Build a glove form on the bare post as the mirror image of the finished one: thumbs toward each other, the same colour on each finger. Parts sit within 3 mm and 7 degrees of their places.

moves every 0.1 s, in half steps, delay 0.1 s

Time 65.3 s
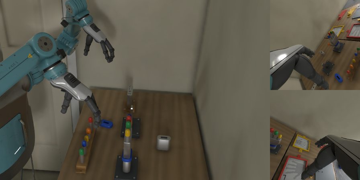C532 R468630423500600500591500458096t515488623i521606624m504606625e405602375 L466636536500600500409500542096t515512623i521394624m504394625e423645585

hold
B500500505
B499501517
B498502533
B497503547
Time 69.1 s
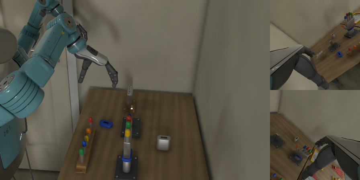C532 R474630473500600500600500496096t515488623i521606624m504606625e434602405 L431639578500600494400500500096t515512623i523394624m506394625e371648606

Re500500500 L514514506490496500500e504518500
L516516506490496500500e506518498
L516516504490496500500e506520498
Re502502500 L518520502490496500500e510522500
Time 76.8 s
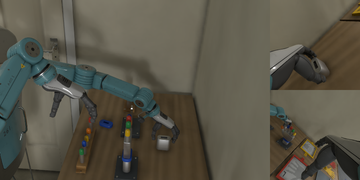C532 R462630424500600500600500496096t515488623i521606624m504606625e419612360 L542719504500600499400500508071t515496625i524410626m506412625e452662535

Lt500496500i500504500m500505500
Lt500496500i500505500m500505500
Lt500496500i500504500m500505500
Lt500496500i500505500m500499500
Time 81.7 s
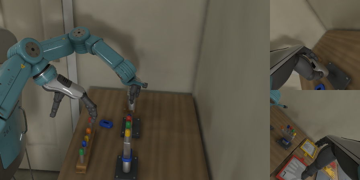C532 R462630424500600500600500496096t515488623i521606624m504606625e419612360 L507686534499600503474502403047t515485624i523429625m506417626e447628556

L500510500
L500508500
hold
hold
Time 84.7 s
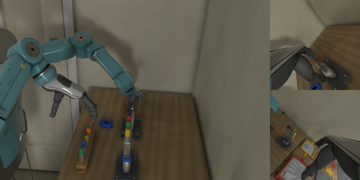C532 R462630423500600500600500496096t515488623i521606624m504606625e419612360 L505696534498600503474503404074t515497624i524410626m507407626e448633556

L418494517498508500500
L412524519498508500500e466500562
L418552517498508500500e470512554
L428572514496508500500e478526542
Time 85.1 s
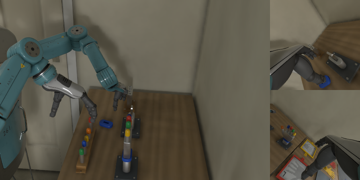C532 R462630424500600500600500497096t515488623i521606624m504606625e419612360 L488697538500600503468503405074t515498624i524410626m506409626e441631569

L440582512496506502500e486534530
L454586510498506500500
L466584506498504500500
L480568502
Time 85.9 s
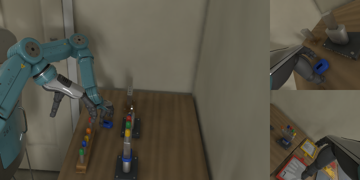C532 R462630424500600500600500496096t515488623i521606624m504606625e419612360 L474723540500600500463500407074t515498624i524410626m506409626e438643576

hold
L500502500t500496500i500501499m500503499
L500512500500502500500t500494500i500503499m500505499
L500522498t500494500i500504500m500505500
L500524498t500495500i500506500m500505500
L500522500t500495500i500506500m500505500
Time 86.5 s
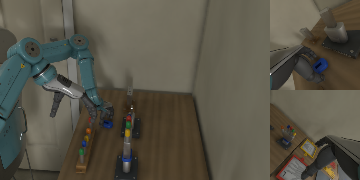C532 R462630424500600500600500496096t515488623i521606624m504606625e419612360 L474726540500600500463500407065t515493624i524412625m506413625e439645575

L500514502t500495500i500505500m500505500
L500506500t500495500i500505500m500505500
Lt500496500i500505500m500505500
L500500500t500496500i500505500m500505500
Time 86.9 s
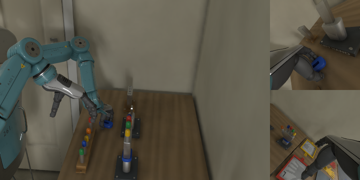C532 R462630424500600500600500496096t515488623i521606624m504606625e419612360 L474729540500600500463500407054t515488624i524419625m506419625e439647575

Lt500496500i500505500m500504500e502492498
Lt500496500i500505500m500505500
Lt500496500i500505500m500504500
Lt500496500i500504500m500504500
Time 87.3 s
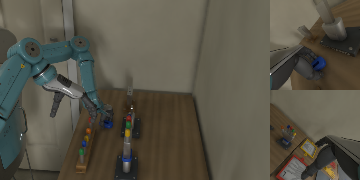C532 R462630424500600500600500496096t515488623i521606624m504606625e419612360 L474729540500600500463500407044t515484624i524425625m506425625e439646574

Lt500496500i500504500m500504500
Lt500496500i500504500m500504500
Lt500496500i500504500m500504500
Li500501500m500501500
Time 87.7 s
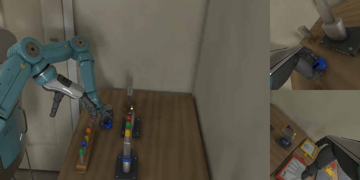C532 R462630424500600500600500496096t515488623i521606624m504606625e419612360 L474729540500600500463500407036t515481624i524430625m506429625e439646574

Lt501486497i499505498m500505498
Lt502476494i499510497m500509496
Lt502474493i499512497m500511496
Lt502474493i499513497m499513496
Li498513497
hold
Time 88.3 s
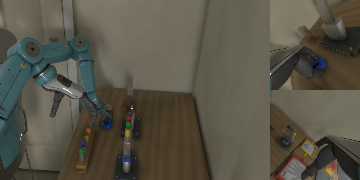C532 R462630424500600500600500496096t515488623i521606624m504606625e419612360 L474729540500600500463500407032t515478624i524431625m507430625e439646574

L500498500
L500484500
L504464498500506500500
L516438498500522500500
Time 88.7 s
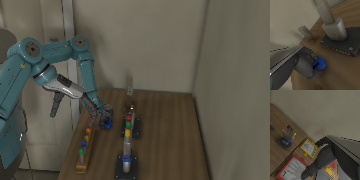C532 R462630424500600500600500496096t515488623i521606624m504606625e419612360 L474728540500600500463500407032t515478624i523431625m506431625e439645575

L528420496500538500500
L540408492500550500500e472446524
L548404490500556500500e468446524
L556404490500558500500e466454526
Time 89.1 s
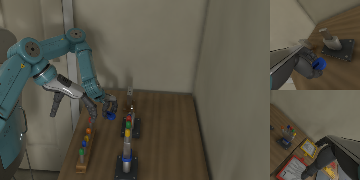C532 R462630424500600500600500496096t515488623i521606624m504606625e419612360 L480712539500600500441500419032t515478624i523431625m506431625e435636579

L560408490500560500500e470466518
L564418488500560500500e476476516
L564428488500560500500e484480508
L558450490500560500500e486490510
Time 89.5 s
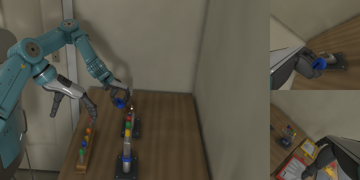C532 R462630424500600500600500496096t515488623i521606624m504606625e419612360 L492692537500600500412500452032t515478624i523431625m506431625e429628583

L552474492500560498500e494502506
L540504494500552498500
L526524496500542500500
L512532498500526500500
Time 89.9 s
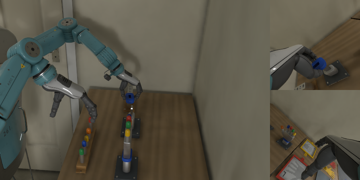C532 R462630424500600500600500496096t515488623i521606624m504606625e419612360 L504686535500600500400500493032t515478624i523431625m506431625e427628585

L504532500
L500524500
L500512500
hold
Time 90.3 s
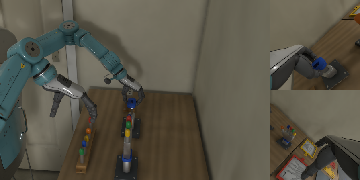C532 R462630424500600500600500496096t515488623i521606624m504606625e419612360 L505692534500600500400500504032t515478624i523431625m506431625e428631585

hold
hold
L500504500
L502508502
L502510502500498500500
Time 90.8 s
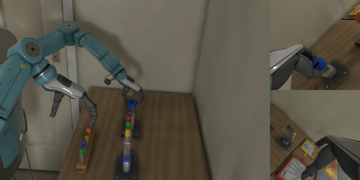C532 R462630424500600500600500496096t515488623i521606624m504606625e419612360 L505693534500600500400500504032t515478624i523431625m506431625e428632585

L502510500
L500510500
L500512500
L500512500
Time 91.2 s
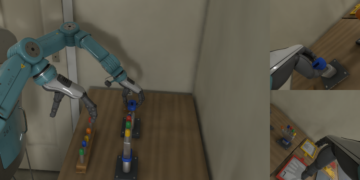C532 R462630424500600500600500496096t515488623i521606624m504606625e419612360 L506695534500600500400500503032t515478624i523431625m506431625e429633585

L500512500500500502500
L500508500
hold
hold
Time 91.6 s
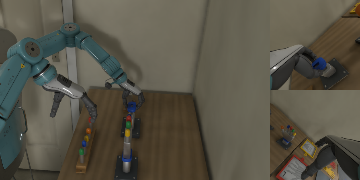C532 R462630424500600500600500496096t515488623i521606624m504606625e419612360 L506698535499600500400499503032t515478624i523431625m506431625e429634585

L500504500
L500524500
L500544500e506510496
L502552500498500502500
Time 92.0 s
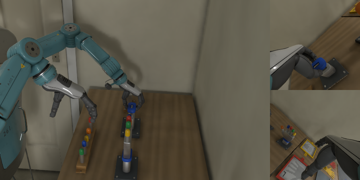C532 R462630424500600500600500496096t515488623i521606624m504606625e419612360 L506700535499600500400499503032t515478624i523431625m506431625e429635585

L500546500
L500528500
hold
hold
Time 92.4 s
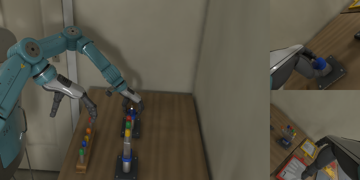C532 R462630424500600500600500497096t515488623i521606624m504606625e419612360 L506708534498600499400498503032t515478624i523431625m506431625e431637584

hold
L500502502t501480495i499509498m500509497
L500500502t500493499i500503499m500503499
L500498502t500501500i500499500m500499500
Lt500501500i500499500m500499500
L500494500t500501500i500498500m500498500
L500486500t500502500i500498500m500498500
L500464500t500505500i500494500m500494500
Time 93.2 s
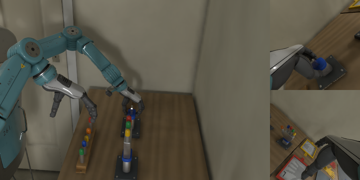C532 R462630424500600500600500496096t515488623i521606624m504606625e419612360 L506708535498600499400498503037t515481625i524429625m506429625e431637584

L498442502500498500500t500509500i500489500m500489500
L498432512500482500500t500513500i500484500m500485500
L498434526500464500500t500516500i500482500m500483500e492466500
L496442544502450500500t500517500i500484500m500482500
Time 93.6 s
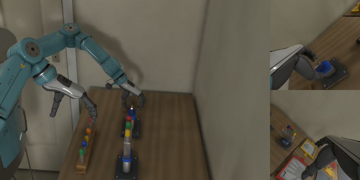C532 R462630424500600500600500496096t515488623i521606624m504606625e419612360 L506697536498600499400498498056t515489625i524418625m506418625e429633585

L496452556502442500500t501517499i500484500m500482500
L496464566500438500500t501512498i500488499m500487500
L494474574500438500500
L495484578502438500500e494486500
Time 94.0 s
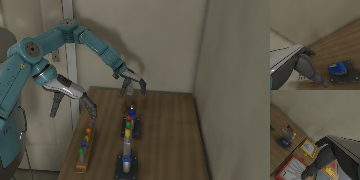C532 R462630424500600500600500496096t515488623i521606624m504606625e419612360 L505686547499600498409499458096t515510624i524397625m506396625e427628585

L495494580502438500500
L495504578502438500500
L495514576502438500500
L494524572502438500500
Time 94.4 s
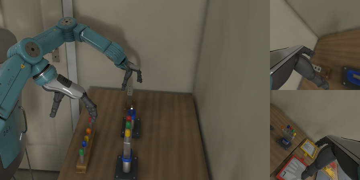C532 R462630423500600500600500496096t515488623i521606624m504606625e419612360 L503685564500600499438499422096t515512623i524395624m506394625e426627585

L496532566502438500500
L496544556502442502500e526516480
L496554544502448502500e526520478
L498552526502466500500e524522482
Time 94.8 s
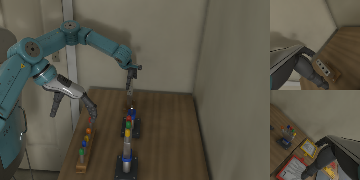C532 R462630424500600500600500496096t515488623i521606624m504606625e419612360 L502691578500600499479499402096t515512623i524395624m506394625e430631582

L500546512502484500500
L500528504
L500510500
hold
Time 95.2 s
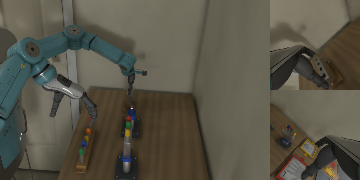C532 R462630424500600500600500496096t515488623i521606624m504606625e419612360 L502701582500600500496500400096t515512623i524395624m506394625e434635580

hold
L500514500498500498500
L500528498
L500534498
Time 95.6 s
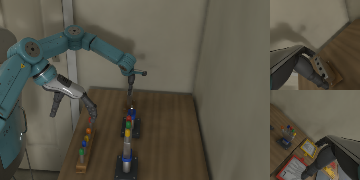C532 R462630424500600500600500496096t515488623i521606624m504606625e419612360 L502702582500600500496500400096t515512623i524395624m506394625e434635580

L500530500
L500518500
L500506500
hold
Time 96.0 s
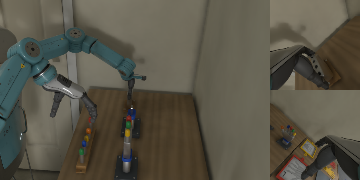C532 R462630424500600500600500496096t515488623i521606624m504606625e419612360 L502708582500600500496500400096t515512623i524394624m506394625e435638580

hold
Lt500490501m500505500
Li500501500
Lm500505500
Lt499496500m500505500
Lt500499501m500505500
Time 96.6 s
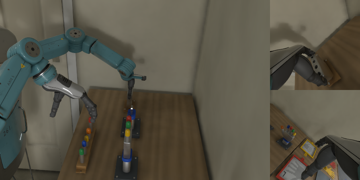C532 R462630424500600500600500496096t515488623i521606624m504606625e419612360 L502708582501600500496500400093t515504624i524393624m506400625e435638580

Lt500492501i500505502m500502500
Lt500477501i500511503m500508500
Lt501464499i499517504m500514500
Lt501462498i499518504m500518500
Li499518504m500519500
Lt502463497
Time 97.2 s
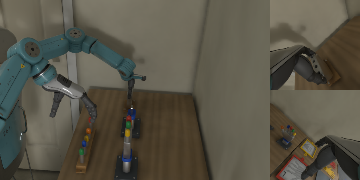C532 R462630423500600500600500496096t515488623i521606624m504606625e419612360 L502708582501600500496500400088t515501624i524396625m506400625e435638580

Lm500520499
hold
L500494502
L500478502
L500460500500502500500
L500448496500506500500
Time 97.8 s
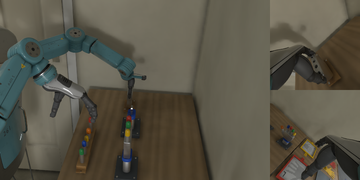C532 R462630424500600500600500496096t515488623i521606624m504606625e419612360 L502706582500600500495500400088t516501624i524396625m506400625e434637580

L500442490500520500500e482470512
L502438482500538500500e476466518
L502438474500552500500e466472526
L502444470500558500500e464478526
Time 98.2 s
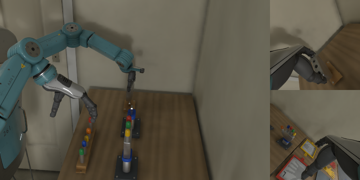C532 R462630424500600500600500496096t515488623i521606624m504606625e419612360 L502694580501600500480500402088t516501624i524396625m506400625e430632583

L502450468500560500500e464484526
L502456466500562500500e468492524
L502456466500562500500e468492522
L502458466500562500500e472492518
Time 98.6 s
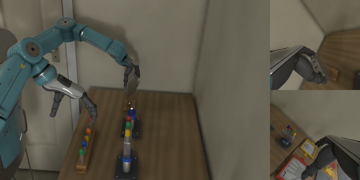C532 R462630424500600500600500496096t515488623i521606624m504606625e419612360 L503683572500600500435500424088t516501624i524396625m506400625e421628589

L502462464500560500500
L502464464500560500500
L502468464500562500500
L502468464500562500500
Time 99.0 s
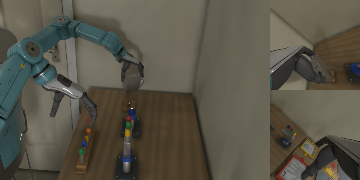C532 R462630424500600500600500496096t515488623i521606624m504606625e419612360 L503676565500600500411500455088t516501624i524396625m506400625e418628592

L502470464500562500500
L502472464500562500500
L502476464500562500500e502498498
L504478464500560500500e506494494
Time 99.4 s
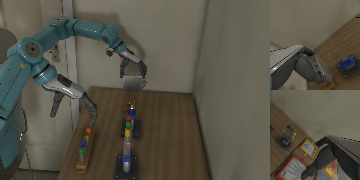C532 R462630424500600500600500496096t515488623i521606624m504606625e419612360 L504670557500600500400500500088t516501624i524396625m506400625e416629593

L504478466500560500500e514496490
L502480466500562500500e518500488
L502484466500562500500
L502486466500562500500
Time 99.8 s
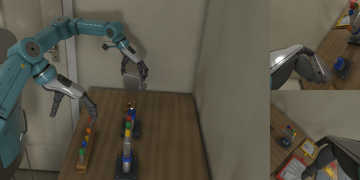C532 R462630424500600500600500496096t515488623i521606624m504606625e419612360 L504665550500600500410500544088t516501624i524396625m506400625e419628591

L502490468500562500500
L502494470500562500500
L502496470500562500500
L502500470500562500500
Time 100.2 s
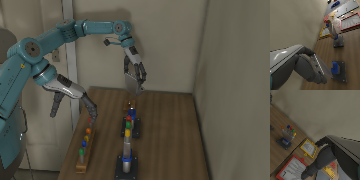C532 R462630424500600500600500496096t515488623i521606624m504606625e419612360 L505663543499600500439500579088t516501624i524396625m506400625e426629586

L502506472500562498500t501464497i499517503e542500454
L502512474500562498500
L500520478500554500500
L500534482500544500500
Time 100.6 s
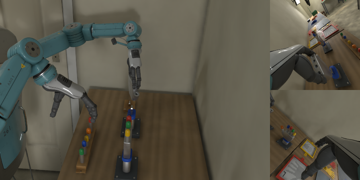C532 R462630424500600500600500496096t515488623i521606624m504606625e419612360 L505665537500600500481500598087t516500624i524397625m506400625e436630576

L500540490500530500500
L500536496502514500500
L500526500
L500512500
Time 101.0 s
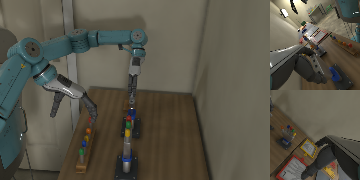C532 R462630424500600500600500496096t515488623i521606624m504606625e419612360 L505673534500600500504500600087t516500624i524398625m506399625e441635569

L500504500
hold
hold
hold
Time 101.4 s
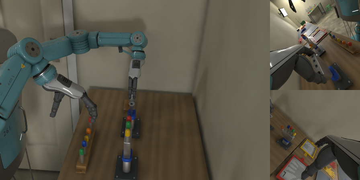C532 R462630424500600500600500496096t515488623i521606624m504606625e419612360 L505675534500600500504500600087t516500624i524398625m506399625e441636570

L498498502
L498496506
L498498508498502502500
L498504504
L500510500500500500500
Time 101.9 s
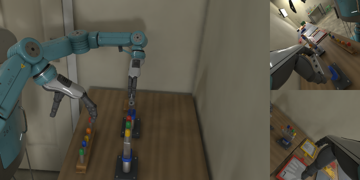C532 R462630424500600500600500496096t515488623i521606624m504606625e419612360 L505675536499600500505500600087t516500624i524398625m506399625e441636570

L500510500
L500508500
L500508500i499514503m500521499
L500510500
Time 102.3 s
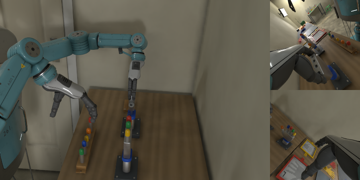C532 R462630424500600500600500496096t515488623i521606624m504606625e419612360 L505677536499600500504500600087t516500624i524398625m506399625e441637570

L500510500
L500510500
L500508500
L500508500500500502500
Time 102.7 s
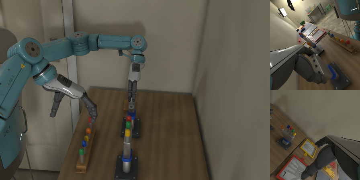C532 R462630424500600500600500496096t515488623i521606624m504606625e419612360 L505680536499600500504500600087t516500624i524397625m506399625e441638571

L500510498
L500510498
L500510500
L500510500
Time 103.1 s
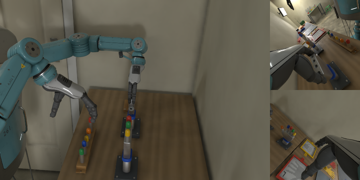C532 R462630424500600500600500496096t515488623i521606624m504606625e419612360 L505682535498600500504500600087t516500624i524397625m506399625e442639570

L500510500
L500508500
L500508500
L500510500500500502500
